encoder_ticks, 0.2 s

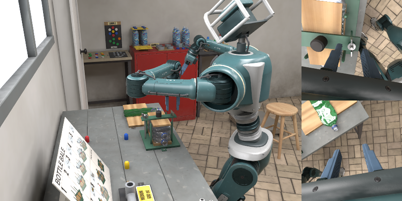R joints 42 79 -24 121 -96 83 16, 437 -343 248, 45 16 -88, 35 -94 1, 44. L joints 91 23 -89 119 -88 91 39, 329 30 168, 0 0 -100, -84 -54 0, 40. Torso joints 440. Base. Camera -228 1258 728, 45 -82 -36, -88 -48 -2
2530,2947,1770,3425,954,2990,2229,44,3086,2306,1036,3406,1042,3083,2495,40,440,0,0,2048

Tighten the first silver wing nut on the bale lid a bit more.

2530,2947,1770,3425,954,2991,2229,44,3078,2306,1030,3406,1031,3078,2438,40,440,0,0,2048
